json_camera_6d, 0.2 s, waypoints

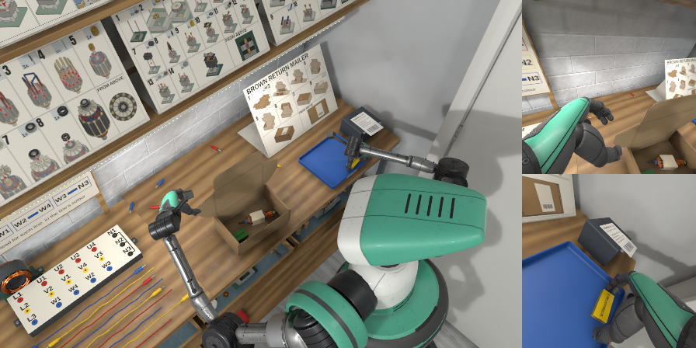R 370 -48 1803, -3 60 80, 63 -61 48, 71, tips 15 4 125, 24 89 126, 6 90 126, -10 41 66, -22 40 59. L -214 93 1410, 49 15 86, 62 63 -47, 46, tips 15 -16 124, 24 -77 126, 7 -77 125, -10 -40 67, -21 -40 59. Base. Camera 1410, 1 -61 -79
{"right": {"position": [0.370, -0.048, 1.803], "rotation": [-0.775, -0.519, 0.361, 0.632, -0.607, 0.482], "gripper": 0.071, "thumb": [0.015, 0.004, 0.125], "index": [0.024, 0.089, 0.126], "middle": [0.006, 0.090, 0.126], "ring": [-0.010, 0.041, 0.066], "little": [-0.022, 0.040, 0.059]}, "left": {"position": [-0.214, 0.093, 1.410], "rotation": [0.608, -0.765, -0.211, 0.623, 0.625, -0.471], "gripper": 0.046, "thumb": [0.015, -0.016, 0.124], "index": [0.024, -0.077, 0.126], "middle": [0.007, -0.077, 0.125], "ring": [-0.010, -0.040, 0.067], "little": [-0.021, -0.040, 0.059]}, "base": [0.000, 0.000, 0.000]}

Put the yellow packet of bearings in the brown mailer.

{"right": {"position": [0.370, -0.048, 1.803], "rotation": [-0.775, -0.519, 0.359, 0.631, -0.608, 0.482], "gripper": 0.069, "thumb": [0.015, 0.005, 0.125], "index": [0.024, 0.087, 0.126], "middle": [0.007, 0.087, 0.126], "ring": [-0.010, 0.041, 0.066], "little": [-0.021, 0.040, 0.059]}, "left": {"position": [-0.214, 0.093, 1.410], "rotation": [0.608, -0.765, -0.211, 0.623, 0.625, -0.471], "gripper": 0.047, "thumb": [0.015, -0.015, 0.124], "index": [0.024, -0.078, 0.126], "middle": [0.007, -0.078, 0.125], "ring": [-0.010, -0.041, 0.067], "little": [-0.021, -0.040, 0.059]}, "base": [0.000, 0.000, 0.000]}
